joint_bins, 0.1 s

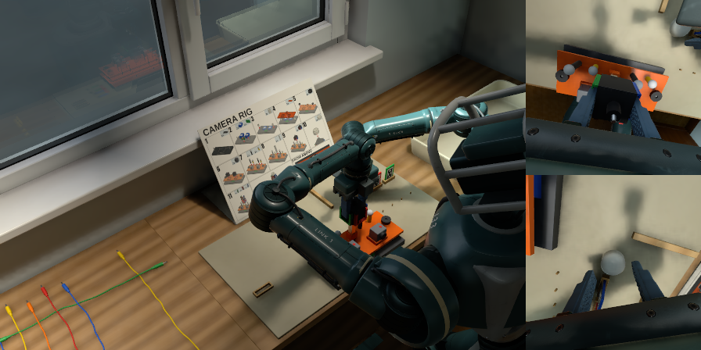R joints 89 26 -99 80 -90 81 -66, 528 -120 58, 0 0 -100, 87 50 0, 53. L joints 104 16 -97 102 103 -85 -95, 395 2 167, 0 0 -100, 1 -100 0, 46. Torso joints 300. Base. Camera -318 773 1188, 62 -43 -65, -61 -79 -5

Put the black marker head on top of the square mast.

127 128 128 128 127 127 128 123 128 128 128 128 128 128 128 86 128 128 128 128
